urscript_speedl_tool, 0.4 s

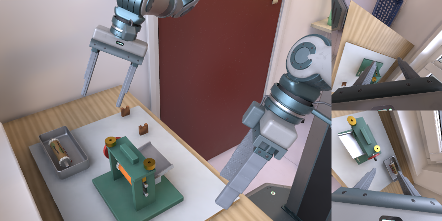R -167 435 685, -38 91 -17, -93 -38 3, 80. L 106 441 389, -46 88 -13, -24 -26 -93, 80. Base. Camera 1428, -1 58 82, 100 1 0

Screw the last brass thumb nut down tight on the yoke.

speedl(in_tool([-0.023, 0.010, -0.007, -0.09, 0.03, 0.01]), a=5) # right
rq_move(96) # right
speedl(in_tool([0.000, 0.000, 0.000, 0.00, 0.00, 0.00]), a=5) # left
rq_move(95) # left
set_base([0.000, 0.000, 0.000])
